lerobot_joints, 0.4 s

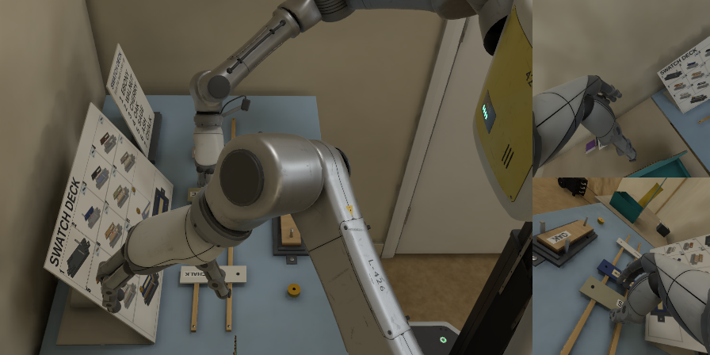R joints 48 52 -70 81 112 -49 -74, 600 -257 44, 0 3 -100, 0 100 3, 54, tips 13 16 134, 26 86 135, 7 86 136, -11 44 71. L joints 51 64 -25 126 60 -98 56, 617 300 479, 0 0 -100, -100 0 0, 104, tips 9 10 133, 25 -112 135, 6 -113 135, -11 -113 131. Torso joints 922. Base. Camera 527 689 1076, -3 -69 -73, -100 2 2
{"right_j1.pos": 48.0, "right_j2.pos": 52.3, "right_j3.pos": -69.7, "right_j4.pos": 80.6, "right_j5.pos": 111.6, "right_j6.pos": -48.8, "right_j7.pos": -73.8, "right_grip.pos": 52, "right_thumb_x.pos": 12.8, "right_thumb_y.pos": 15.7, "right_thumb_z.pos": 134.2, "right_index_x.pos": 25.9, "right_index_y.pos": 85.8, "right_index_z.pos": 135.4, "right_middle_x.pos": 7.2, "right_middle_y.pos": 85.7, "right_middle_z.pos": 135.6, "right_ring_x.pos": -10.8, "right_ring_y.pos": 43.6, "right_ring_z.pos": 71.3, "left_j1.pos": 50.6, "left_j2.pos": 63.8, "left_j3.pos": -24.5, "left_j4.pos": 125.6, "left_j5.pos": 60.5, "left_j6.pos": -98.3, "left_j7.pos": 56.4, "left_grip.pos": 100, "left_thumb_x.pos": 8.8, "left_thumb_y.pos": 10.0, "left_thumb_z.pos": 133.1, "left_index_x.pos": 24.9, "left_index_y.pos": -112.4, "left_index_z.pos": 134.9, "left_middle_x.pos": 6.5, "left_middle_y.pos": -112.6, "left_middle_z.pos": 135.3, "left_ring_x.pos": -11.3, "left_ring_y.pos": -113.3, "left_ring_z.pos": 131.3, "t1.pos": 921.6, "forward.pos": 0.0, "left.pos": 0.0, "turn_left.pos": 0.0}

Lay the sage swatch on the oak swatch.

{"right_j1.pos": 46.4, "right_j2.pos": 49.5, "right_j3.pos": -69.0, "right_j4.pos": 76.3, "right_j5.pos": 111.4, "right_j6.pos": -49.0, "right_j7.pos": -76.7, "right_grip.pos": 37, "right_thumb_x.pos": 13.8, "right_thumb_y.pos": 22.8, "right_thumb_z.pos": 134.2, "right_index_x.pos": 25.9, "right_index_y.pos": 77.7, "right_index_z.pos": 135.4, "right_middle_x.pos": 7.2, "right_middle_y.pos": 78.6, "right_middle_z.pos": 135.6, "right_ring_x.pos": -10.8, "right_ring_y.pos": 43.0, "right_ring_z.pos": 71.1, "left_j1.pos": 50.6, "left_j2.pos": 63.8, "left_j3.pos": -24.5, "left_j4.pos": 125.6, "left_j5.pos": 60.4, "left_j6.pos": -98.3, "left_j7.pos": 56.4, "left_grip.pos": 100, "left_thumb_x.pos": 8.8, "left_thumb_y.pos": 10.0, "left_thumb_z.pos": 133.1, "left_index_x.pos": 24.9, "left_index_y.pos": -112.4, "left_index_z.pos": 134.9, "left_middle_x.pos": 6.5, "left_middle_y.pos": -112.6, "left_middle_z.pos": 135.3, "left_ring_x.pos": -11.3, "left_ring_y.pos": -113.3, "left_ring_z.pos": 131.3, "t1.pos": 921.6, "forward.pos": -0.1, "left.pos": 0.0, "turn_left.pos": 0.0}
